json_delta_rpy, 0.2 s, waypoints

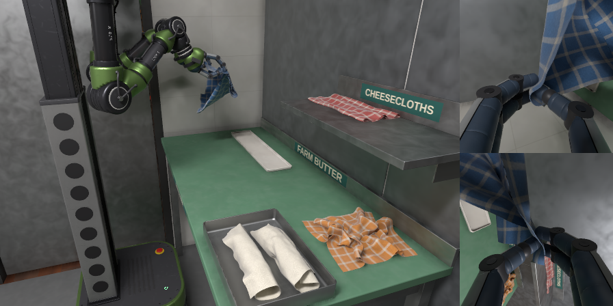R 459 -77 1219, 92 0 -39, 39 1 92, 0, tips 0 -2 144, 12 7 146, -12 6 146. L 459 155 1219, 92 0 -39, -39 0 -92, 0, tips 0 2 145, 12 -6 146, -12 -6 146. Base. Camera 103 -1269 1393, 28 88 -39, 95 -31 -1

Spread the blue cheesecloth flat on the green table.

{"right": {"rotation": {"roll": 0.0, "pitch": 0.7, "yaw": 0.0}, "thumb": {"thumb_x": 0.0, "thumb_y": 17.4, "thumb_z": -10.3}, "index": {"index_x": 0.0, "index_y": -14.7, "index_z": -6.9}, "middle": {"middle_x": 0.0, "middle_y": -13.7, "middle_z": -6.8}}, "left": {"position": {"x": 0.2, "y": 0.0, "z": -0.1}, "rotation": {"roll": 0.1, "pitch": 0.2, "yaw": 0.0}, "thumb": {"thumb_x": 0.0, "thumb_y": -18.5, "thumb_z": -11.0}, "index": {"index_x": 0.0, "index_y": 14.6, "index_z": -6.7}, "middle": {"middle_x": 0.0, "middle_y": 14.7, "middle_z": -7.0}}, "base": {"forward": -0.1, "left": 0.9, "turn_left": 0.0}}
